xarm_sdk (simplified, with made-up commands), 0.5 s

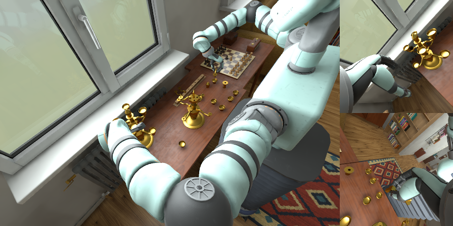R 387 -198 281, -1 2 -100, -94 -34 0, 7, tips 12 28 104, 19 48 105, 5 47 106. L 414 475 373, -1 0 -100, -100 0 1, 70, tips 12 2 105, 20 -80 105, 5 -80 105. Base. Camera 37 536 909, 46 -41 -79, -76 -64 -11
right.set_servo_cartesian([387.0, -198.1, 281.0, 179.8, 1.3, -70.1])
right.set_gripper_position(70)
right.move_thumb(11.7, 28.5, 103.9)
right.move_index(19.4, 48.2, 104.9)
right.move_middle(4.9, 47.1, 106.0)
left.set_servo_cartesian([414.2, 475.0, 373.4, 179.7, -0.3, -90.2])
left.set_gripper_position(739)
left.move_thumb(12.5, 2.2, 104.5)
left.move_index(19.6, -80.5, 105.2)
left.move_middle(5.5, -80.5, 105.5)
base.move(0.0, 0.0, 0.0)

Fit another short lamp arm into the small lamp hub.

right.set_servo_cartesian([372.6, -135.5, 279.5, 179.3, 2.6, -24.2])
right.set_gripper_position(0)
right.move_thumb(12.6, 47.3, 96.2)
right.move_index(17.9, 39.3, 101.4)
right.move_middle(4.4, 36.5, 99.7)
left.set_servo_cartesian([414.2, 475.1, 373.6, 179.7, -0.3, -90.2])
left.set_gripper_position(744)
left.move_thumb(12.6, 3.0, 104.5)
left.move_index(19.6, -80.7, 105.1)
left.move_middle(5.4, -80.7, 105.4)
base.move(0.1, 0.0, 0.0)
